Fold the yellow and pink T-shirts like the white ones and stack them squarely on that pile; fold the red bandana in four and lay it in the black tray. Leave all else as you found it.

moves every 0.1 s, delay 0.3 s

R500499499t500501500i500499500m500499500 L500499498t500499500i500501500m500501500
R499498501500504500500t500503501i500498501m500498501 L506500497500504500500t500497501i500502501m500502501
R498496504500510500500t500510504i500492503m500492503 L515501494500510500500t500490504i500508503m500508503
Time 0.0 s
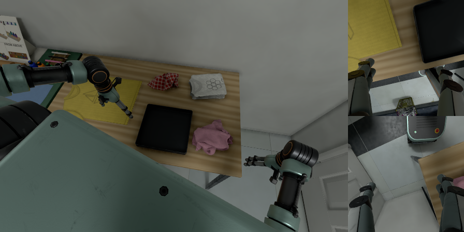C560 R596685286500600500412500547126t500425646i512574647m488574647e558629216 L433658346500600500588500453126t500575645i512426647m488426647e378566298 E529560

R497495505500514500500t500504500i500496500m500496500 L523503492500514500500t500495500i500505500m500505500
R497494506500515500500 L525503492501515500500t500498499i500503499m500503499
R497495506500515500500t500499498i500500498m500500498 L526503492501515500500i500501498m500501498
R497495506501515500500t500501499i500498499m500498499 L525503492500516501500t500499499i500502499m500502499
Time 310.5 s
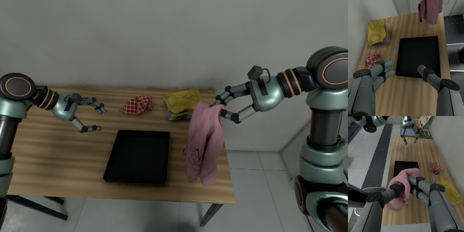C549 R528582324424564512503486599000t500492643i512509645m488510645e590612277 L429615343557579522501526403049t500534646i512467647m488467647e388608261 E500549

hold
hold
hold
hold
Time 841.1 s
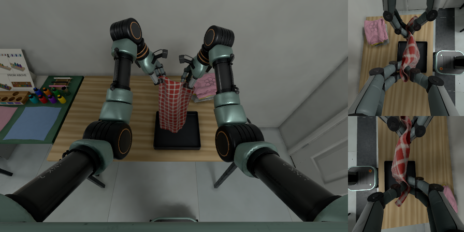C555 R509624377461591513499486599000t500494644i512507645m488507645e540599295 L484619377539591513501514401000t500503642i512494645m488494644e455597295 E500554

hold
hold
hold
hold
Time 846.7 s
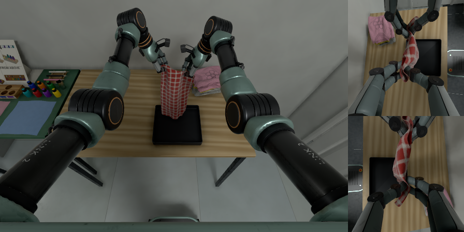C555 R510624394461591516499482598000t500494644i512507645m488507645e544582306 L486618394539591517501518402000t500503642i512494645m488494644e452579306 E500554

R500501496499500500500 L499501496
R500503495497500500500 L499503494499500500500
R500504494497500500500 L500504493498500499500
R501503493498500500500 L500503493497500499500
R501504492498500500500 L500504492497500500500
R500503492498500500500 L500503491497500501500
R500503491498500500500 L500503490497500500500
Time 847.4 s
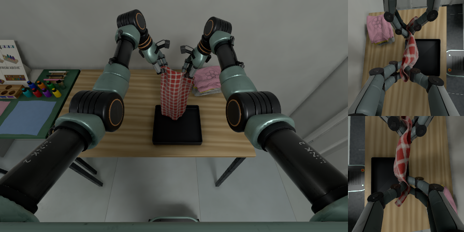C555 R510625394461591513499485599000t500494644i512507645m488507645e544580307 L486619393539591515501516401000t500503642i512494645m488494644e452580306 E500554

R500503490498500500500 L500502490498500500500
R500503489497500500500 L499503489498500500500
R500503489497500500500 L500504489498500500500
R500504489497500500500 L500504489497500500500
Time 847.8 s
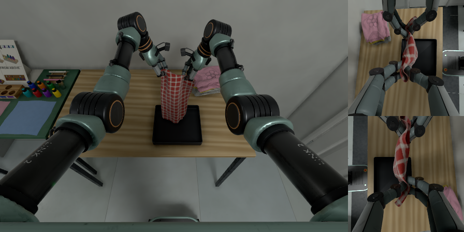C555 R510627391461591511499488599000t500494644i512507645m488507645e544583306 L486621390539591511501512401000t500503642i512494645m488494644e452581305 E500554

R500504489497500500500 L500504489497500500500
R500504489497500500500 L500505488497500500500
R500505489497500500500 L500505488497500500500
R500506488497500500500 L500506488497500500500
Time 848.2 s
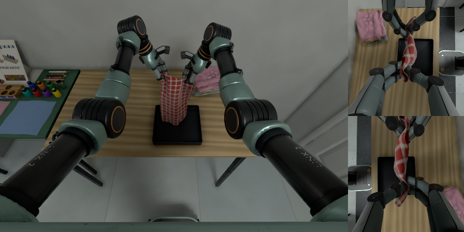C554 R510629387461592507499492600000t500494644i512507645m488507645e544586304 L486623387539592508501508400000t500503642i512494645m488494644e453584304 E500554

R500507488497500500500 L500506487497500500500
R500506488497500500500 L500506487497500500500
R500507487 L500507487
R500506488498500500500 L500507488498500500500
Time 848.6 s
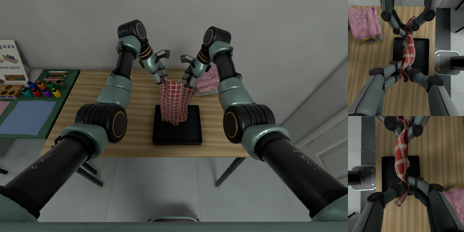C555 R510632383461592503499496600000t500494644i512507645m488507645e544589303 L486626382539592504501504400000t500503642i512494645m488494644e453588302 E500554

R500507487497500500500 L500507487498500500500
R500507488 L500507487498500500500
R500508487498500500500 L500508487497500500500
R501508487498500500500 L500508488
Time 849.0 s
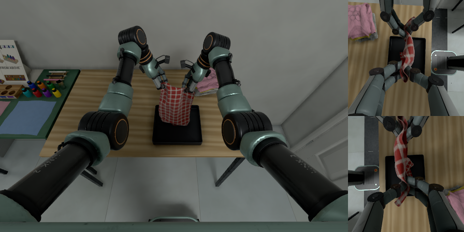C554 R510635379461592500499500600000t500494644i512507645m488507645e543593300 L486629378539592501501501400000t500503642i512494645m488494644e454592299 E500554

R501508487497500500500 L500508487498500499500
R500508487 L500508486498500499500
R500507488498500501500 L499507488498500500500
R500505491 L500505491
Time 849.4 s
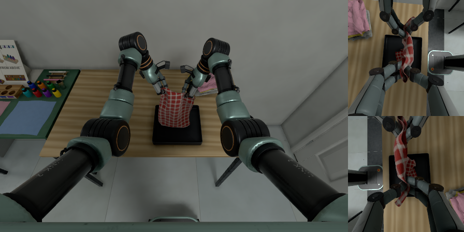C554 R510638375461592497499503600000t500494644i512507645m488507645e543597297 L486632374539592498501498400000t500503642i512494645m488494644e454596296 E500554

L500501496
hold
hold
hold
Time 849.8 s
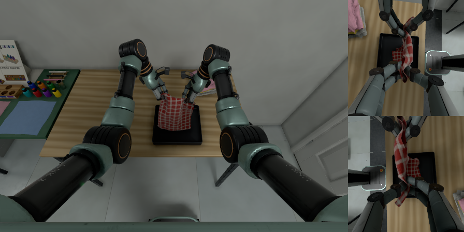C554 R511642370460591494499506600000t500494644i512507645m488507645e543601295 L486636369540592496501495400000t500503642i512494645m488494644e455600294 E500554

hold
R500499499
L500499499
hold
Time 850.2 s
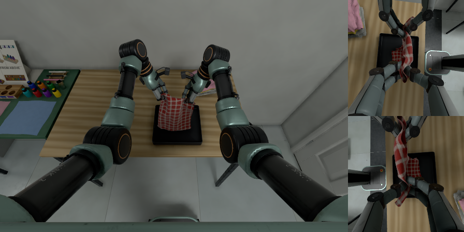C554 R511642370460591494499506600000t500494644i512507645m488507645e543601295 L486636369540592496501495400000t500503642i512494645m488494644e454600293 E500554

R500498499
hold
hold
hold
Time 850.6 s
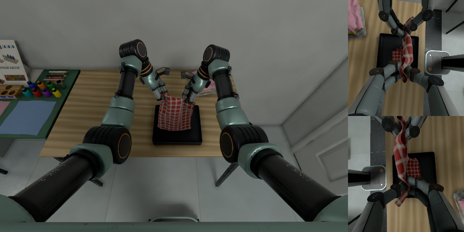C554 R510642370460591494499506600000t500494644i512507645m488507645e543600295 L486636369540592496501495400000t500503642i512494645m488494644e454600294 E500554

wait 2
R500503494 L500503494499500499500
R500507489499500500500 L500507489498500499500
R500509487498500500500 L499509487
R500509487498500500500 L500509486498500500500
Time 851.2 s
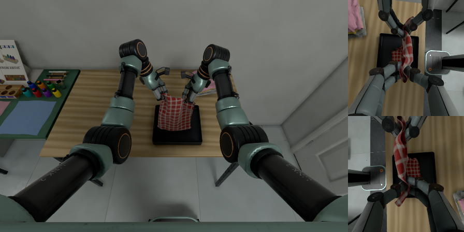C554 R510642370460591494499506600000t500494644i512507645m488507645e543600295 L486637369540592496501495400000t500503642i512494645m488494644e454600294 E500554

R500509487 L500509487
R500510487499500501500 L500508488499500499500
R500509488499500501500 L500509488499500499500
R501509487499500501500 L500509487498499499500
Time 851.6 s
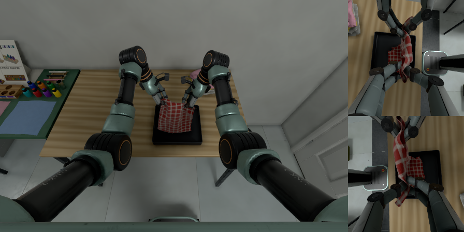C554 R511646366460591492499508600000t500494644i512507645m488507645e543604292 L486641364541591493501492400000t500503642i512494645m488494644e455604291 E500554

R500509487499500501500 L500509487
R500509488499501501500 L500509488499500499500
R500509488 L500510488499500499500
R500509488499500501500 L500509488499500498500
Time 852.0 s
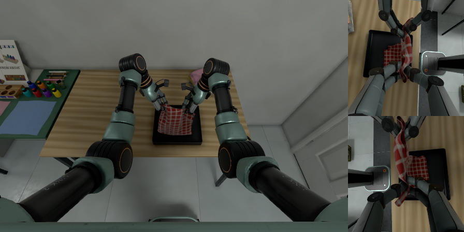C554 R511650361459591491499510600000t500494644i512507645m488507645e543608288 L486645359542590492502490401000t500503642i512494645m488494644e455608287 E500554

R500509488498500501500 L500509488498500498500
R500510488 L499510488
R500510489499500502500 L499510488499500498500
R500509489 L500510488499500498500
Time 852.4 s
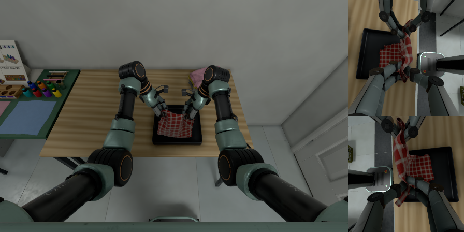C554 R511654356458590490500511599000t500494644i512507645m488507645e543612284 L486649355544589490501489401000t500503642i512494645m488494644e455611283 E500554

R501509488499500502500 L500510488498500498500
R501510488 L500509488498500498500
R501510488499500501500 L499509489499500497500
R500510489499500502500 L500510488499500497500
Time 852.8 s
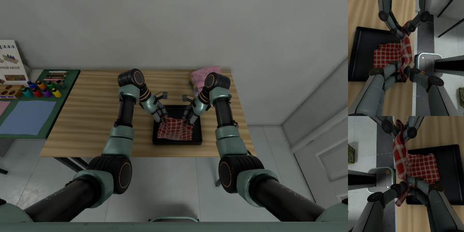C554 R511659352456589489500513599000t500494644i512507645m488507645e543615280 L486654350546588488501486401000t500503642i512494645m488494644e454615279 E500554

R500510489499500502500 L500511488499500497500
R500510489499500502500 L500510489499500497500
R500510489499500502500 L499510489499500498500
R500510489499500502500 L499510489498501498500
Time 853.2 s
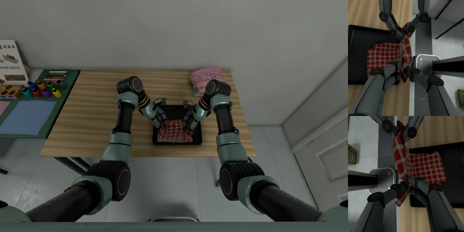C554 R511663348453588487499514599000t500494644i512507645m488507645e544618276 L486658346549586486500484401000t500503642i512494645m488494644e453618275 E500554

R500510488499500502500 L500510489498501497500
R500509489 L500510490498500497500
R500506493500500501500 L500506493
hold
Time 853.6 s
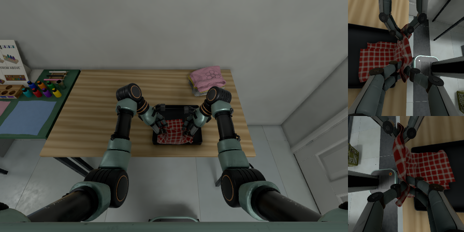C554 R511668344451586486499516599000t500494644i512507645m488507645e545620273 L486663342552584484499482402000t500503642i512494645m488494644e452620272 E500554

L500499499
hold
hold
hold
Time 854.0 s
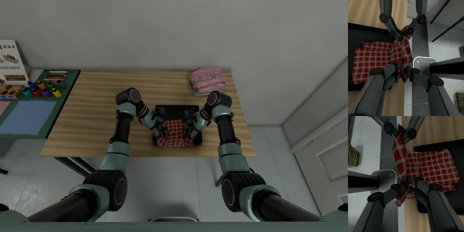C554 R511670342450585486499516599000t500494644i512507645m488507645e545622270 L486665340554582483499481402000t500503642i512494645m488494644e451621270 E500554

R500495504501500499500 L500494503501500501500
R500491508501500498500 L500490508503500502500
R500488511502500498500 L500488512503500503500
R500489511502500498500 L500489512503499504500
R500489511502500498500 L500489511502499504500
R500489511502500498500 L501489510502500503500
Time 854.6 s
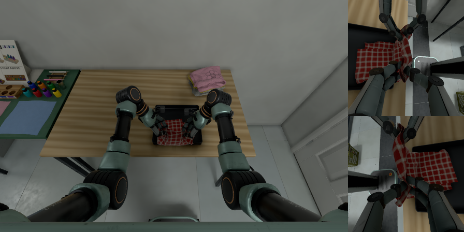C554 R511669344451586486499515599000t500494644i512507645m488507645e545621272 L486663342553583485499483402000t500503642i512494645m488494644e452621271 E500554

R500488511502500498500 L501488510503500503500
R500488511502500498500 L500488511503500503500
R500488510 L500488511502500502500
R500488511502500498500 L500488511502500502500
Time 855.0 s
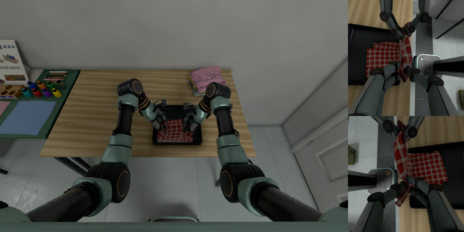C554 R511665349454588489499513599000t500494644i512507645m488507645e544618276 L486659347549586488500486401000t500503642i512494645m488494644e453618275 E500554

R500489511 L500489511502500502500
R500488511502500499500 L500488511502500502500
R500488510502500499500 L500488511502500502500
R500488510502500499500 L501487511503500502500
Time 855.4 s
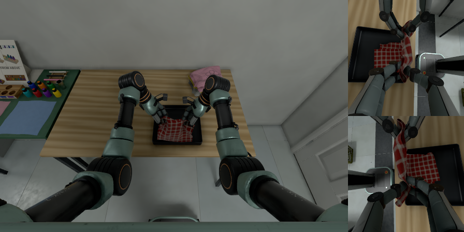C554 R511660354456589491500510599000t500494644i512507645m488507645e543615280 L486655352546588491501489401000t500503642i512494645m488494644e454615278 E500554

R500488510502499499500 L501488510
R501488511 L501488510502500501500
R501488511502500499500 L500487511503500501500
R501487511502500499500 L500486511
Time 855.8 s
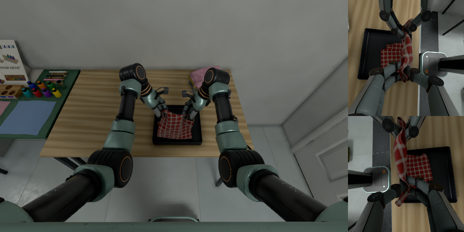C554 R511656359457590493500508600000t500494644i512507645m488507645e543612283 L486650357543590493501492400000t500503642i512494645m488494644e455612283 E500554

R500486510502500499500 L500486511502500501500
R500486510502500499500 L500486511503500501500
R501487510503500499500 L501487511
R501486511503500500500 L501486511503500500500
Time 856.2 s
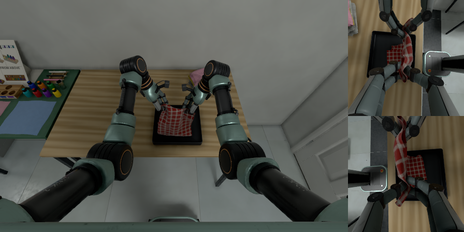C554 R511652363458591494499506600000t500494644i512507645m488507645e543608288 L486646362542591496501495400000t500503642i512494645m488494644e455608286 E500554

R501486511503500500500 L501486511503500501500
R501486511503500499500 L501486510503500501500
R501487510 L501486510
R501486510502500500500 L501487511502500500500
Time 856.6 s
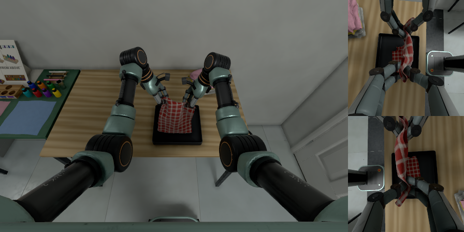C554 R511646369459591498499502600000t500494644i512507645m488507645e543605291 L487640368541591499501499400000t500503642i512494645m488494644e455604290 E500554

R501487510503500500500 L501487511503500501500
R502487510503500499500 L501487511503500501500
R502487510503500499500 L502486510503500500500
R501487510503501500500 L501487510503500500500
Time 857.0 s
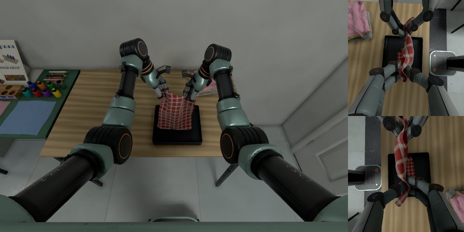C554 R512640374460592501499499600000t500494644i512507645m488507645e544601295 L487635373540592502501502400000t500503642i512494645m488494644e455600294 E500554

R501488510503501500500 L501488510503499500500
R501488509503500500500 L501488510503499500500
R502487510503500499500 L502488510503500500500
R502487510503500500500 L502487511503500500500
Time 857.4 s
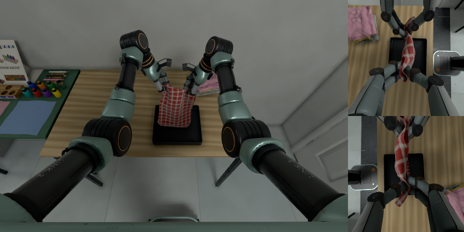C554 R512635379461592505499495600000t500494644i512507645m488507645e544597298 L488630378540592505501506400000t500503642i512494645m488494644e455595297 E500554

R502487510504500500500 L502487511503500500500
R502488509504500500500 L502487510504500500500
R502488509504500500500 L502487510505500500500
R503489509504500500500 L502489509504500500500
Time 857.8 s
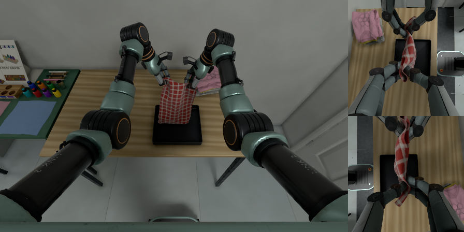C554 R513631384461592508499491600000t500494644i512507645m488507645e545593301 L488625383539591509501510400000t500503642i512494645m488494644e455590300 E500554

R503489509504500500500 L502490509504500500500
R503491509504500500500 L502491509504500500500
R502494508504500500500 L502493509504500500500
R502495508504500500500 L502495508504500500500
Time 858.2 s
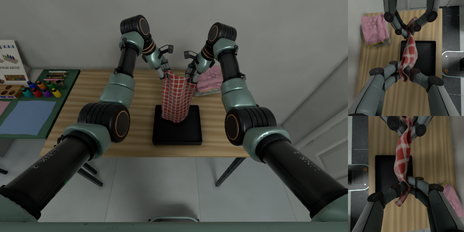C554 R514626389461591513499485599000t500494644i512507645m488507645e545590302 L489621388539591514501515401000t500503642i512494645m488494644e455586302 E500554

R502497508504500500500 L502497507504500500500
R502498507504500500500 L502498507504500500500
R502498507503500500500 L502498507504500500500
R502498507503500500500 L501498507503500500500
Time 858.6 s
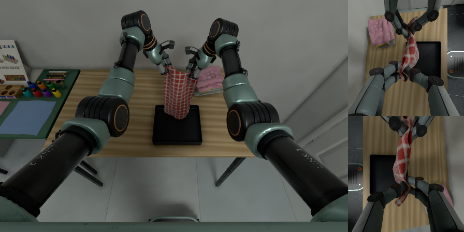C555 R515624393461590518499480598000t500494644i512507645m488507645e546587304 L490618393539590519501520402000t500503642i512494645m488494644e455582304 E500554

R502498507503500500500 L501498506503500500500
R501500505503500500500 L501499506503500500500
hold
R500499499
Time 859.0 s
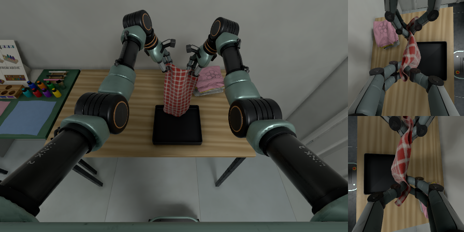C555 R516623397461589522499475597000t500494644i512507645m488507645e547585305 L491618397539589523501525403000t500503642i512494645m488494644e455580305 E500554

hold
R500498498
hold
hold
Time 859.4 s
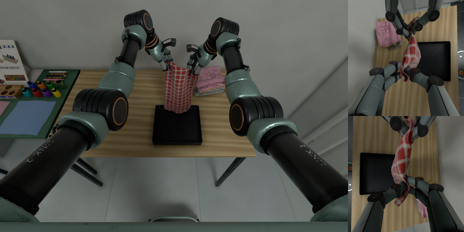C555 R516624399461589525499473596000t500494644i512507645m488507645e547584305 L491618399539588525501527404000t500503642i512494645m488494644e455578306 E500554

hold
hold
hold
hold
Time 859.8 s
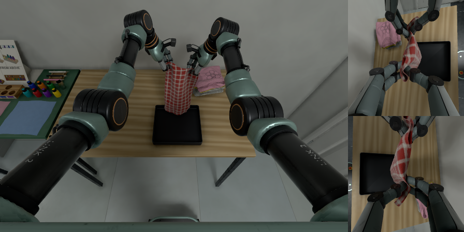C555 R516624399461589525499473596000t500494644i512507645m488507645e547584306 L491618399539588525501527404000t500503642i512494645m488494644e455578306 E500554

hold
hold
hold
hold
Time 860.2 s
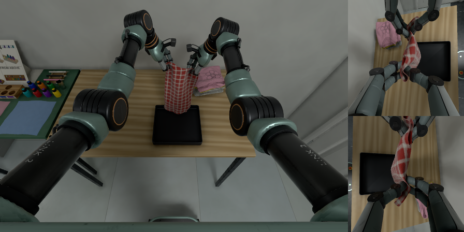C555 R516624399461589525499473596000t500494644i512507645m488507645e547584306 L491618399539588525501527404000t500503642i512494645m488494644e455578306 E500554

hold
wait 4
R500501497 L500501498
R500504497499500500500 L500504497499500500500
R500506496 L500505496
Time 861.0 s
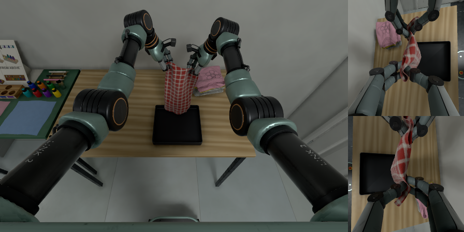C555 R516624399461589525499473596000t500494644i512507645m488507645e547584306 L491618399539588525501527404000t500503642i512494645m488494644e455578306 E500554

R500505496499500500500 L499505496
R500506494498500500500 L499505494499500500500
R500505493 L499505492498500500500
R500505491498500500500 L500505491498500500500
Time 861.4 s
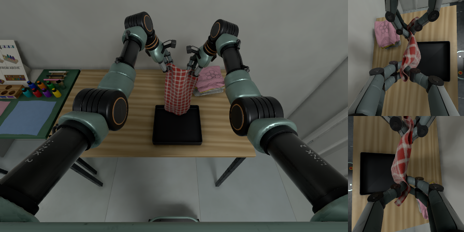C555 R516626399461589524499474597000t500494644i512507645m488507645e547584306 L492620398539589524501526403000t500503642i512494645m488494644e455578306 E500554

R500505490497500500500 L500506490497500500500
R500505490 L500505490497500500500
R500506491498500500500 L499506490
R499507491497500500500 L499507490498500500500
